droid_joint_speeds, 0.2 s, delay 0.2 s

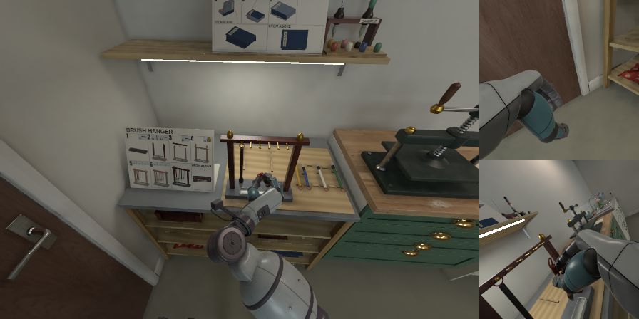R joints 14 14 -48 127 106 96 -49, 526 -94 1054, 95 -6 -30, 2 -97 24, 5, tips 21 45 153, 30 71 155, 6 70 154. L joints -6 24 -43 68 -42 -61 155, 215 324 365, 25 1 -97, -25 -97 -7, 40, tips 21 -27 153, 30 -88 154, 6 -88 155. Torso joints 553. Base. Camera 130 -2 1537, 72 -2 -70, -3 -100 0

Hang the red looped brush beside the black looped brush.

[0.22, -0.44, 0.20, -0.34, -0.01, 0.25, 0.32, 1.00, 0.000, 0.000, 0.000, 0.000, 0.000, 0.000, 0.000, 0.000, 0.000, 0.00, 0.00, 0.00, 0.01, 0.00, -0.01, 0.00, 0.66, 0.000, 0.000, 0.000, 0.000, 0.000, 0.000, 0.000, 0.000, 0.000, 0.000, 0.000, 0.000, 0.00]
